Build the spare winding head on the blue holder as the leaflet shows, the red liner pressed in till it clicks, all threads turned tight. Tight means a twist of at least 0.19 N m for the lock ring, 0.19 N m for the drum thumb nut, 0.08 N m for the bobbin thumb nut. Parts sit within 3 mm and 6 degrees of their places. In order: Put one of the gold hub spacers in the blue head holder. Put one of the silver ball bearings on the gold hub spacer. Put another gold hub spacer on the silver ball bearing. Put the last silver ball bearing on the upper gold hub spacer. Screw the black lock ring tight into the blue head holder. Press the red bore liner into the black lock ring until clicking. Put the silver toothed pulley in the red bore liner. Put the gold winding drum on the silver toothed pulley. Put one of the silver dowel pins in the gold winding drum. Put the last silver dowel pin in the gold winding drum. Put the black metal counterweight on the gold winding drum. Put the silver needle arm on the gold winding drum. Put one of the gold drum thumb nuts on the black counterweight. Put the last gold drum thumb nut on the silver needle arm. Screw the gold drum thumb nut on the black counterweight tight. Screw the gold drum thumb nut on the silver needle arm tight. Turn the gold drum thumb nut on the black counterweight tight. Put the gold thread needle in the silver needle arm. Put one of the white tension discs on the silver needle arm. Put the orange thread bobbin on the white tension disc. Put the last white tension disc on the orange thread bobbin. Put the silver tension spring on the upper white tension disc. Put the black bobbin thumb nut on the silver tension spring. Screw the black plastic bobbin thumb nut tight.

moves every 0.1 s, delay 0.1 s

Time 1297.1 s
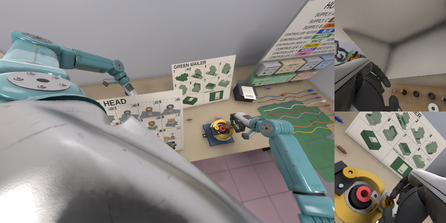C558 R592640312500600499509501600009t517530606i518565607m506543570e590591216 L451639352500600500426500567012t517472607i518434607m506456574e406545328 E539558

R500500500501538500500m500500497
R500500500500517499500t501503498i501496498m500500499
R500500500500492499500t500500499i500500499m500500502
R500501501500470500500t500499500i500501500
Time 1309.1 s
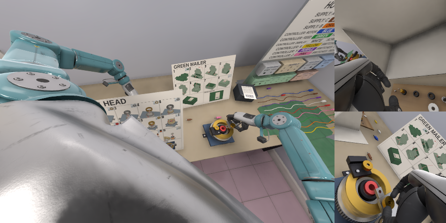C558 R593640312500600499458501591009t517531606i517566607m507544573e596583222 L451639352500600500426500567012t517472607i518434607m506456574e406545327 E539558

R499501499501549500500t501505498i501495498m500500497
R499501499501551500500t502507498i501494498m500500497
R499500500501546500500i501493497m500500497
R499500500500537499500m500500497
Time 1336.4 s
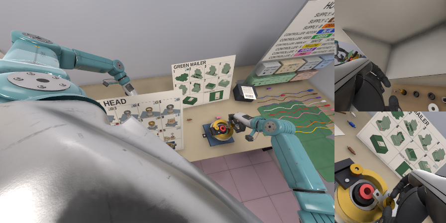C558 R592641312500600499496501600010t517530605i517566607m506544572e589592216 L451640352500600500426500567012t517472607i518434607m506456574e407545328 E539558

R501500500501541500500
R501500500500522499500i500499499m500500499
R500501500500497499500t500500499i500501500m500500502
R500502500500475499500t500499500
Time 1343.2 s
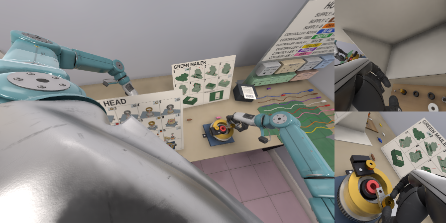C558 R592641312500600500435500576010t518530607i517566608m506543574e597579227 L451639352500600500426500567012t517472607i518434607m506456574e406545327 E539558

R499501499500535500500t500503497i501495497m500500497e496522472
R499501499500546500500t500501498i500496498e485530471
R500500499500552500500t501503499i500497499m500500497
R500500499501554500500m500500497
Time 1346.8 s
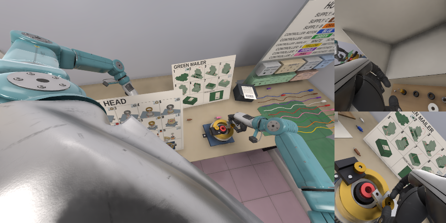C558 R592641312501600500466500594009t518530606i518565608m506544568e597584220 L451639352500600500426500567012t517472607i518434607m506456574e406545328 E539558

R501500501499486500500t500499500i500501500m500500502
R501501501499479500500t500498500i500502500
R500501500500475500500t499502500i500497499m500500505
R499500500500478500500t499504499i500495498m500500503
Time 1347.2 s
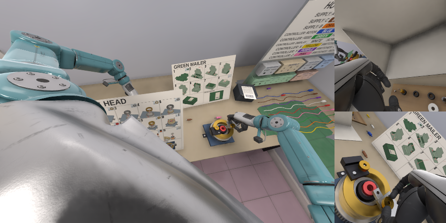C558 R593641312501600500446501584011t519529606i518566608m506543569e596581226 L451639352500600500426500567012t517472607i518434607m506456574e406545328 E539558

R499499500500485500500t500505499i501494498m500500501
R499500500500493500500m500500497
hold
Ri501496499
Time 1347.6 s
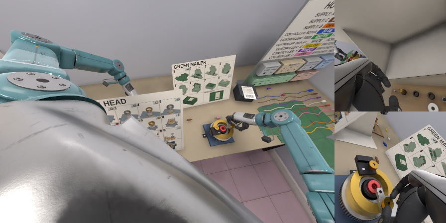C558 R592640313501600500431500572009t518530606i518565608m506543570e595579229 L451639352500600500426500567012t517472607i518434607m506456574e406545328 E539558

hold
hold
R500501499500508500500
R500502499500519500500
R500502499500532500500
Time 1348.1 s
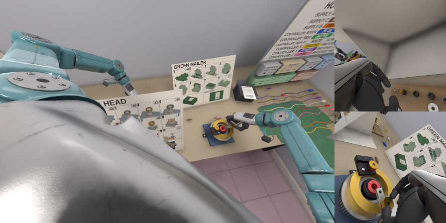C558 R592640312501600500437500578009t518530607i518565608m506543569e596581226 L451639352500600500426500567012t517472607i518434607m506456574e406545327 E539558

R500502498500543500500e497519471
R500502498500549500500
R499502499500551500500
R499501499501549500500
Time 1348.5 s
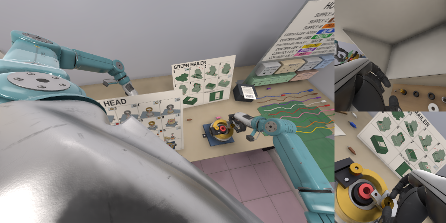C558 R593641312501600499493501600009t518530606i518565608m506543569e593589217 L451640352500600500426500567012t517472607i518434607m506456574e407545328 E539558

R499501499501541500500
R500501500501527500500t501503499i500498499
R500501500501503500500t500501500i500499500
R500501501500480499500t500499500i500501500
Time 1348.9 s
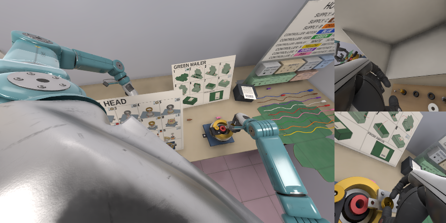C558 R593641312500600500540500592009t517530606i518565608m506543569e586594216 L451640352500600500426500567012t517472607i518434607m506456574e407545328 E539558

R500502501500462499500t500498500i500502500
R500502500500452500500t499497501i500503500
R501500501500450501500t500496501i500503500
R502499501500451501500t500499500i499500500m500500505
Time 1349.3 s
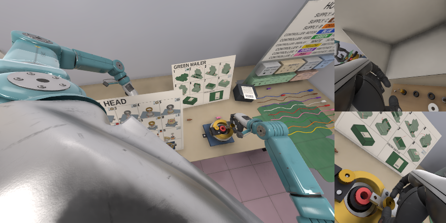C558 R592642312501600499485501599013t517528607i518567608m506543569e596585219 L451640352500600500426500567012t517472607i518434607m506456574e406545328 E539558

R501498502501456501500t500506499
R500498502501465501500t500506499
R499498501500486500500
R500499500500510500500t500498499i500499499
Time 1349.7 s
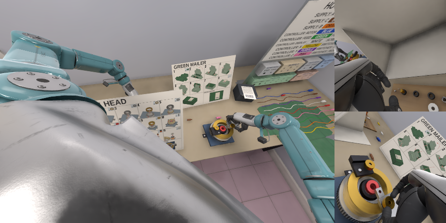C558 R593641312500600500435500576010t517530607i517567608m506543574e596579228 L451640352500600500426500567012t517472607i518434607m506456574e407545328 E539558

R499501499500530500500t500501498i501496498m500500499e500517475
R499500499500544500500m500500497e489528470
R500500499500551500500
R501500500501553499500t501502500i500497500m500500497
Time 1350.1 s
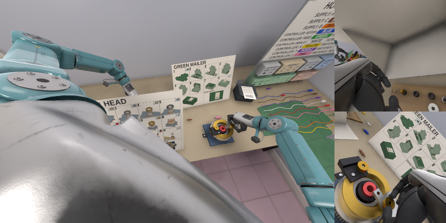C558 R592641312500600499477501597009t517530605i518565607m506543572e593588218 L451640352500600500426500567012t517472607i518434607m506456574e406545328 E539558

R501500500501550499500t501503500m500500497
R500500500501541499500t501504499i500496499m500500497
R500500500500522499500t500502499i500498499m500500499
R500500500500497499500t500500499i500500499m500500502
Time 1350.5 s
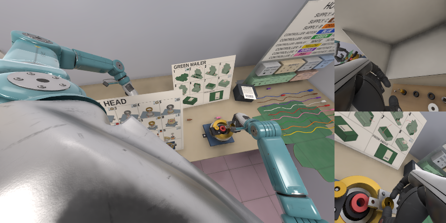C558 R592641312500600500539500592009t517530606i518565607m507543569e584595217 L451640352500600500426500567012t517472607i518434607m506456574e407545328 E539558

R501501500500474500500t500499500i500501500
R500501500499458500500t500498500i500502500
R501501500499450500500t499497501i500503500
R501501501500448500500t499497500
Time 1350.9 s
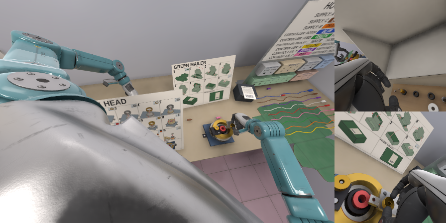C558 R592641312501600499499501600011t517528606i518566607m506543571e593588217 L451640352500600500426500567012t517472607i518434607m506456574e406545328 E539558

R502499501501451501500t501503501i500501501m500500503e515474526
R500498502501459501500t501505500
R500498501500470501500t501504500
R499500500500493500500t500503500
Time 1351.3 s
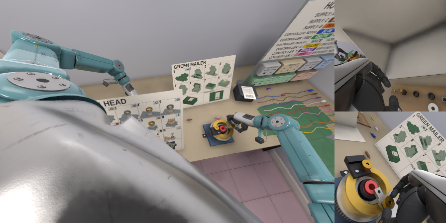C558 R592641312501600500439500579011t517530607i518568608m506543574e596580228 L451639352500600500426500567012t517472607i518434607m506456574e406545328 E539558

R500500500500517500500t500499499i500498499
R499501499500535500500t500501499i500496499m500500498e495522473
R499500499500546500500m500500497e484530472
R500500499500552500500t501502499
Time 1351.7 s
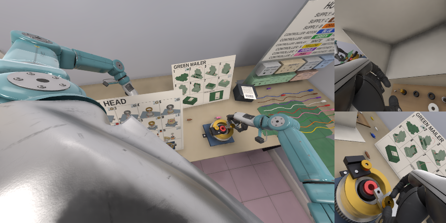C558 R592641312501600499464501593010t517530606i517566607m506543573e593587219 L451639352500600500426500567012t517472607i518434607m506456574e406545328 E539558

R500500500501554500500t501503499i501497499m500500497
R501500500501548500500
R501500500501537499500m500500498
R501500500500515499500t500501500i500499500m500501500
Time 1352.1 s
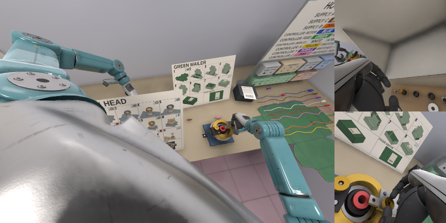C558 R592641312499600500533500595009t517530606i518565607m507543570e583596217 L451639352500600500426500567012t517472607i518434607m506456574e406545328 E539558

R500500500500491499500t499500500i500501500m500500501e511495498
R500501501500469500500t499499500i499502500m500500502
R501501501499454500500t499497501i499503500
R501500500500449500500t500497501i499503500
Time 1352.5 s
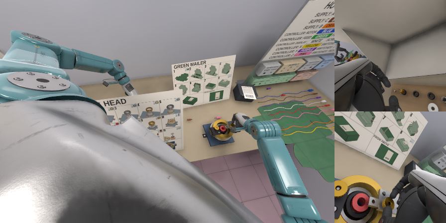C558 R592641312500600499512501599011t517529606i518566607m507543571e591590217 L451639352500600500426500567012t517472607i518434607m506456574e406545328 E539558

R501500501500449501500t500497501
R501499501500453501500t501505500i500495501m500500503
R500498502501461501500i501495500
R499499501501476501500t501505499
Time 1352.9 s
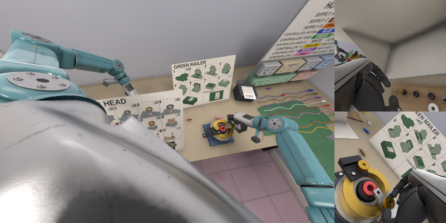C558 R592641312501600500446501584011t517529607i517567608m507543573e596581226 L451639352500600500426500567012t517472607i518434607m506456574e406545328 E539558

R500500500500500500500t500499499i500499499
R500500499500523500500t500501498i500496498m500500499
R500501499500539500500m500500497
R500501499500546500500t501502499e494519473
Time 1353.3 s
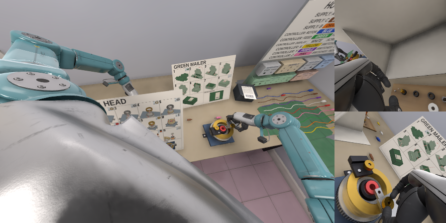C558 R592641312500600500453500588010t517529606i517565607m507543573e596584221 L451639352500600500426500567012t517472607i518434607m506456574e406545328 E539558

R500501499500549500500t501503499m500500497
R500500499500551500500m500500498
R500500499501545500500m500500498
R500500500501535499500t500502499
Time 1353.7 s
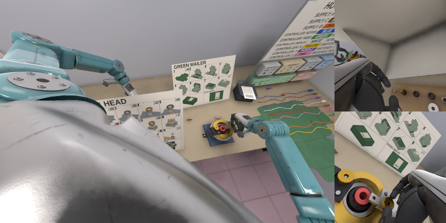C558 R592641312500600499522501598010t517529606i518565607m507544570e588593216 L451640352500600500426500567012t517472607i518434607m506456574e407545328 E539558

R500500500500512499500t500501500i500499500m500500501
R500501500500488500500t500499500i500501500m500500501
R500501500500467500500i500502500
R500501500499455500500t500498500i500503500
